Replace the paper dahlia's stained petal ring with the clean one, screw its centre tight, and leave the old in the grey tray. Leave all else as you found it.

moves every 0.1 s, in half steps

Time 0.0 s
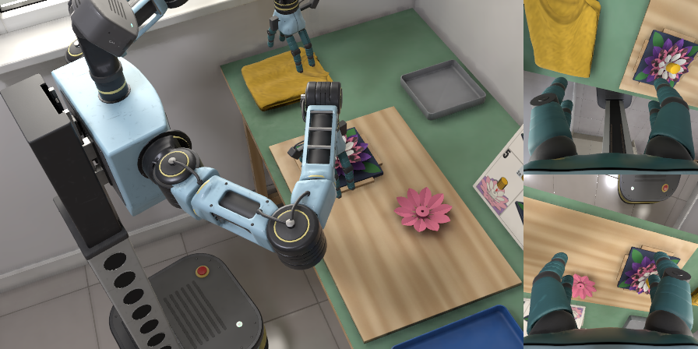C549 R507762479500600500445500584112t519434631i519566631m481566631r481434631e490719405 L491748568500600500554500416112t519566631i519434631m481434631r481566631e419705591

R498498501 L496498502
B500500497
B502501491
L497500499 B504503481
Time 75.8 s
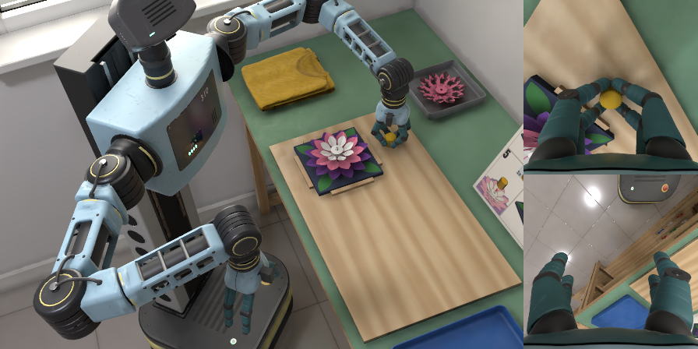C549 R466762402500600500544500590112t519434631i519566631m481566631r481434631e394719379 L554803538500600500593500463000t519508630i519492631m481489631r481511631e507729596

L498488501
L498466501t500497499i500506497m500507497r500492497
L493440499
L483420497500498500500
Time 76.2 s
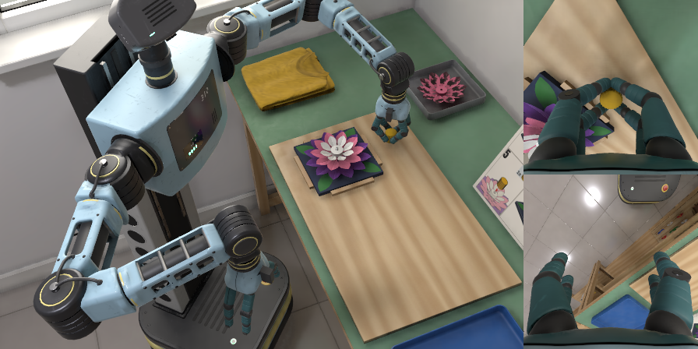C549 R466762402500600500544500590112t519434631i519566631m481566631r481434631e394719379 L553797538500600500593500463000t519507630i519493630m481491630r481510631e506728597

L462418489500484500500i500507496m500507497
L433436478500458500500t499496498i500508496m500508497r500491496
L403456468501436502500t499495498i500509495m500509496r500489495
L382476460501422502500i500510495m500510496
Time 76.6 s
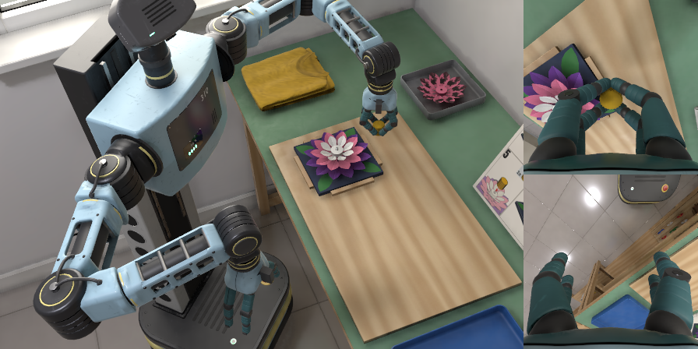C549 R466762402500600500544500590112t519434631i519566631m481566631r481434631e394719379 L542787534501600500599499487000t519506630i519494630m481491630r481510630e504726600

L372486458499418503500
L370492457499418503500e499494503
L383498462499428503500
L410504471499444503500
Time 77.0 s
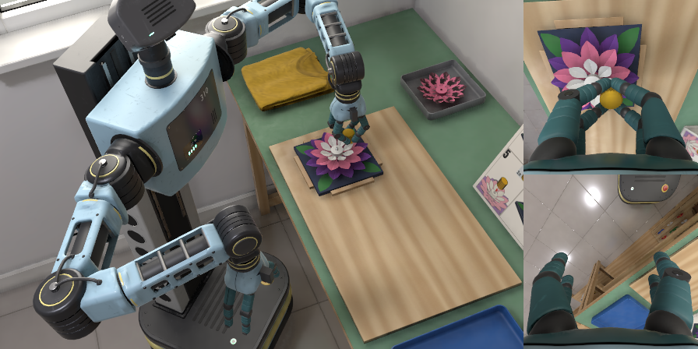C549 R466762402500600500544500590112t519434631i519566631m481566631r481434631e394719379 L522786527501600500595499531000t519506630i519494630m481491630r481510630e503725601

L441508481499464503500
L467506491499480503500
hold
Lt499498499i500506498m500506498r500493497
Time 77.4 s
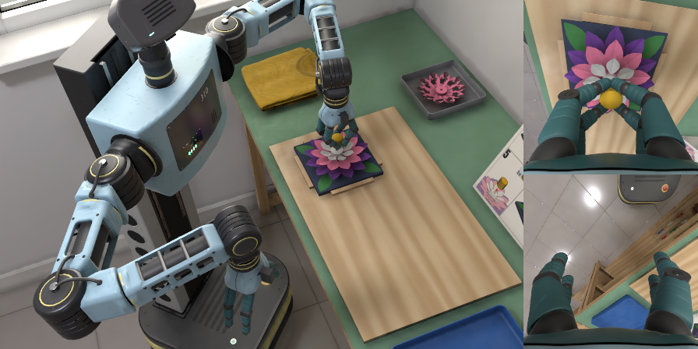C549 R466762402500600500544500590112t519434631i519566631m481566631r481434631e394719379 L517786525500600500591500542000t519506630i519494630m481491630r481510630e504725600

hold
Li500506497
Lm500506497
hold
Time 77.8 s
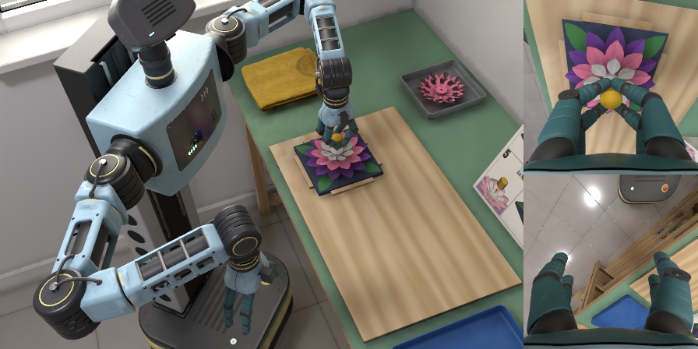C549 R466762402500600500544500590112t519434631i519566631m481566631r481434631e394719379 L517786525500600500591500542000t519507630i519493630m481491630r481510630e504725600

hold
hold
L498508501
L498516501
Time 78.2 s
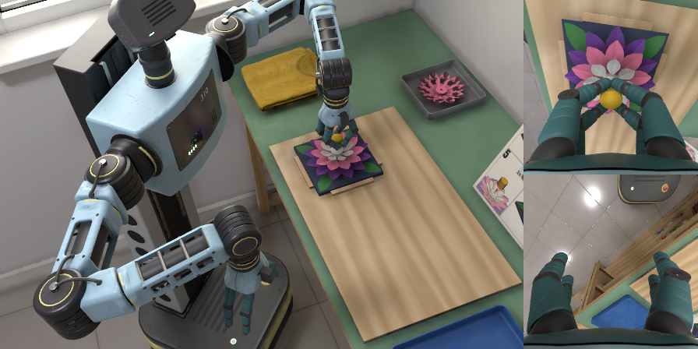C549 R466762402500600500544500590112t519434631i519566631m481566631r481434631e394719379 L517787525500600500591500542000t519507630i519493630m481491630r481510630e504725600

L498522501
L498522501500508500500
L499514503500548500500
L500508500500596500500
